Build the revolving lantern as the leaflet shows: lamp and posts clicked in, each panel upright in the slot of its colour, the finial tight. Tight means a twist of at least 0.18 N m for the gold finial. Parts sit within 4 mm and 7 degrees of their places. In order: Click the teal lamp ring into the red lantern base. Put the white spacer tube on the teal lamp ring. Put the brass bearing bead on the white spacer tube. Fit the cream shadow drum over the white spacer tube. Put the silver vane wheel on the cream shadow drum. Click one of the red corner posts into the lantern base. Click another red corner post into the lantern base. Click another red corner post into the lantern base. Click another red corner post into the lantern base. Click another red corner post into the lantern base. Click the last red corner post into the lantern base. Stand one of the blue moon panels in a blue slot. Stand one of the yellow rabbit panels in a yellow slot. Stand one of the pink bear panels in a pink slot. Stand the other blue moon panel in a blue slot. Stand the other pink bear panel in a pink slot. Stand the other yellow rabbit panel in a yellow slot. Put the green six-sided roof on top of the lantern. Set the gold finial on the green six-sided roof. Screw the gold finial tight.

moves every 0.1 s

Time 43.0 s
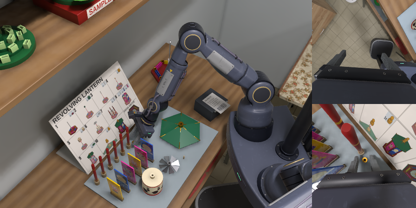C549 R477804457454587482464500593033e535684487 L549723303500600500485500599110e617652340

hold
hold
R501499501
hold
R501499501
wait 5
R500505501
R500511501e494514512
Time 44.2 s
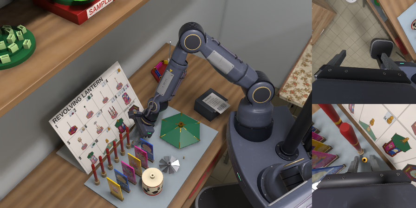C549 R477805457454587482464500593033e535685488 L549723303500600500485500599110e617652340

R500512501e494515513
R501509501e495511507
R501505500e497506503
Re499503501
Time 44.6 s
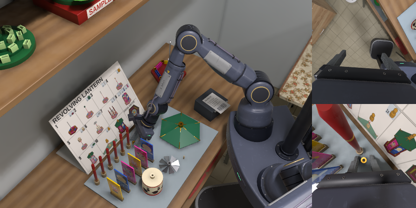C549 R477809457454587482464500593033e533689492 L549723303500600500485500599110e617652340

hold
R501499500500500500467
R501499500
hold
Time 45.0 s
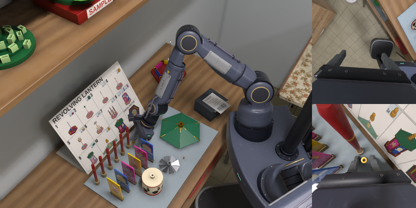C549 R477809457454587482464500593033e533689492 L549723303500600500485500599110e617653340

hold
hold
hold
hold
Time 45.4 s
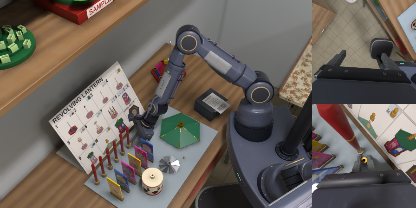C549 R477809457454587482464500593016e533689492 L549723303500600500485500599110e617653340

hold
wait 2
R501489500
R502478503
R508473518
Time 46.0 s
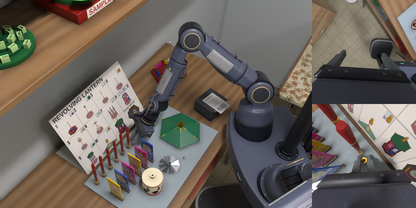C549 R478803458454587482464500593016e535685490 L549723303500600500485500599110e617653340

R515474534
R518475544
R518476546
R517476544
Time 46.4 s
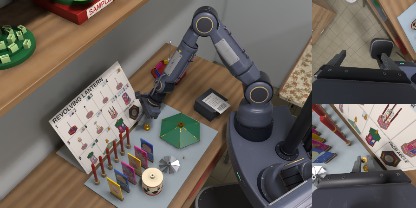C549 R485793477454587482464500593016e547675500 L549723303500600500485500599110e617653340

R517476544
R517476544
R518475544e529482505
R518475545e527483502
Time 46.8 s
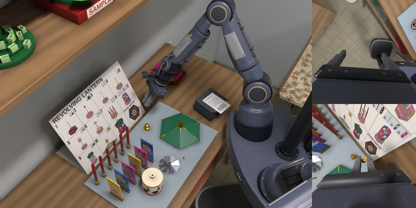C549 R492782496454587482464500593016e561666505 L549723303500600500485500599110e617653340

R517476544
R517476545
R517475545
R518476543
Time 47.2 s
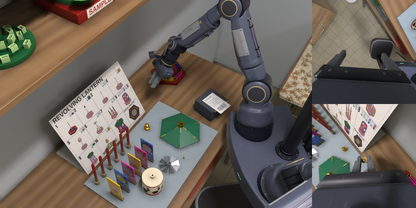C549 R499771515454587482464500593016e572661506 L549723303500600500485500599110e617652340

R519477543
R520477543
R520477543
R520478541
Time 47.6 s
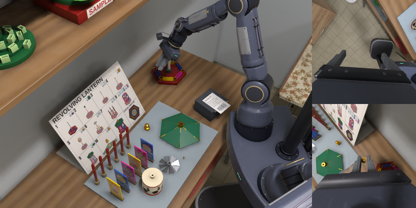C549 R507762534454587482464500593016e579659507 L549723303500600500485500599110e617652340

R520481537
R518484532
R518485530
R519485532
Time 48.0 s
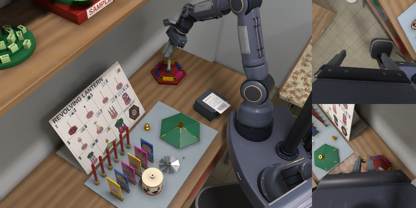C549 R515755548454587482464500593016e582659508 L549723303500600500485500599110e617652340

R521485536
R519490532
R513496523
R507499512
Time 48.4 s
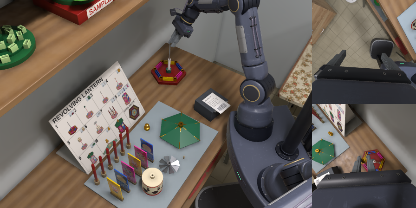C549 R522751560454587482464500593016e581660511 L549723303500600500485500599110e617652340

R502499503
R501499500
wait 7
R501499499
hold
R501499499
hold
hold
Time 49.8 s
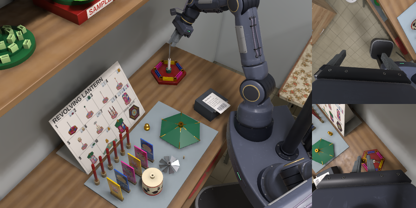C549 R522751560454587482464500593016e581661511 L549723303500600500485500599110e617652340

R499500513
R497501526
R497502530
R498501526
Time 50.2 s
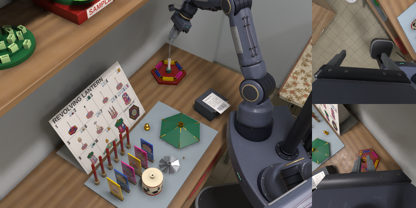C549 R520752571454587482464500593016e576665516 L549723303500600500485500599110e617652340

R499502516
R500504506
R501505500
R501507499
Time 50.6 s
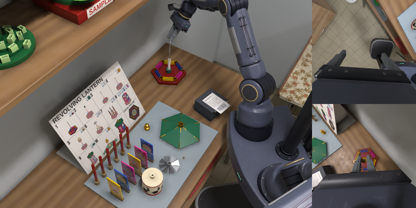C549 R520754573454587482464500593016e574668519 L549723303500600500485500599110e617652340

R501507500
R501506500
hold
hold
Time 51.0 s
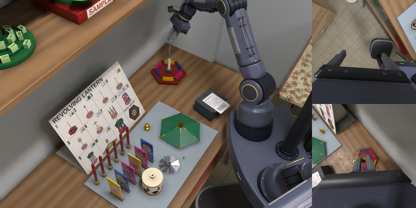C549 R520756573454587482464500593016e573669520 L549723303500600500485500599110e617652340

hold
R501515499
R501532500
R501542500
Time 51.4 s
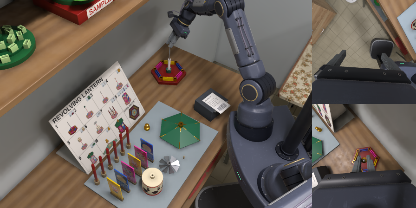C549 R520766574454587482464500593016e572672522 L549723303500600500485500599110e617652340

R501545500
R501540500
R501532499e496515512
R501522499
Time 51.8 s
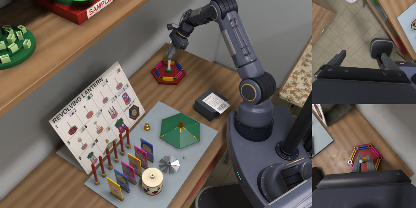C549 R520782573454587482464500593016e568680528 L549723303500600500485500599110e617652340

R501513499500500500510
R501506500
hold
hold
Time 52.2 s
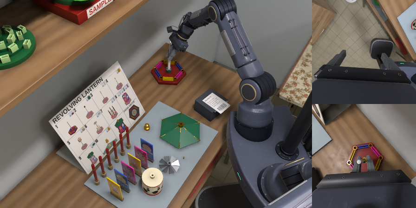C549 R520785574454587482464500593021e568682529 L549723303500600500485500599110e617652340

hold
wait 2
R502499499
hold
hold
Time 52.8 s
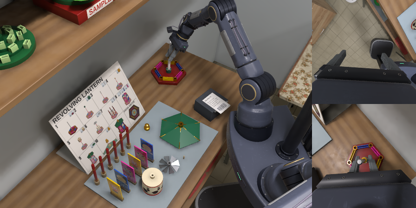C549 R520785573454587482464500593026e568682529 L549723303500600500485500599110e617652340

hold
R504492501
R506482502
R495469502500500501500
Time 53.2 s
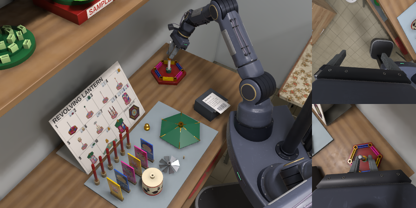C549 R521780574454587482464500593026e569680528 L549723303500600500485500599110e617652340

R481461498500500502508
R472461486499500502500
R470466473499500502500
R470474464499500502500
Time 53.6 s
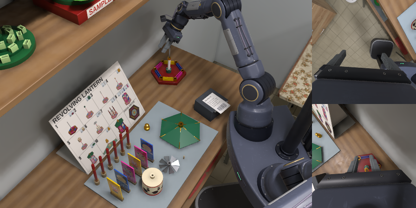C549 R508764567451585481464500593034e569673521 L549723303500600500485500599110e617652340

R471481459499500503500
R472487455
R473489453499499502500
R474490453499499503500
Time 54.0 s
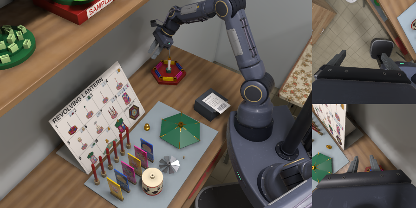C549 R496759547449583480463500593034e570666513 L549723303500600500485500599110e617652340

R475491452
R475491452499500502500
R475492452499500502500
R478493452499500502500
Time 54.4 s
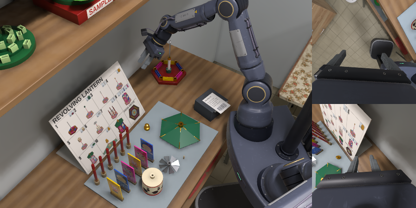C549 R485756526446581479463500593034e570662506 L549723303500600500485500599110e617652340

R481494449499500502500
R485496448499500502500
R489497447499500502500
R494499446499500502500
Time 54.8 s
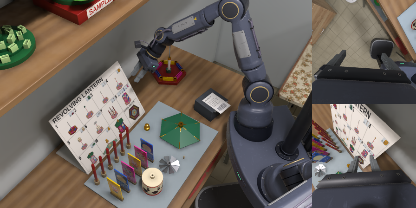C549 R478755503444580478464500593034e570659500 L549723303500600500485500599110e617652340

R499501446500500502500
R503503446500500502500
R507504447
R510506446499500501500
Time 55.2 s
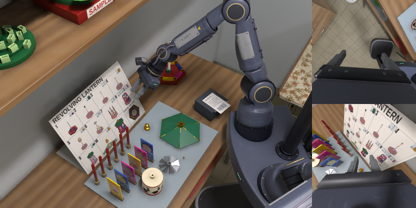C549 R480756480442579478464500593034e571657495 L549723303500600500485500599110e617652340

R511506447499500501500e497497482
R512506447499500501500e496497480
R512506447499500502500e494498480
R512507448
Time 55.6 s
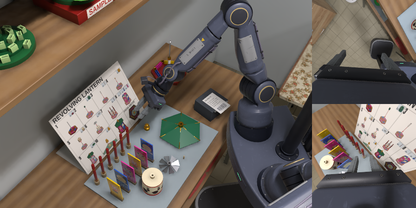C549 R485760456440577477464500593034e569655486 L549723303500600500485500599110e617652340

R511507449
R511506447499499501500
R512506447499499502500e490502473
R512509449e489504468
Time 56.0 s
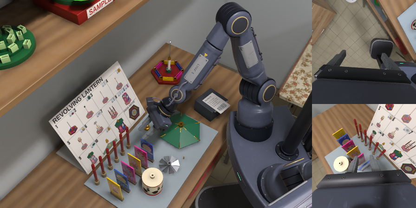C549 R490763433439576476463500593034e565656475 L549723303500600500485500599110e617652340

R512511450499500501500
R512516452499500501500
R513521454
R513529460500500501500
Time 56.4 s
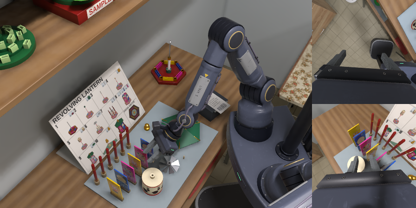C549 R495771412438575476464500593034e558660461 L549723303500600500485500599110e617652340

R512532468
R509529479499500501500
R507522489
R504512496
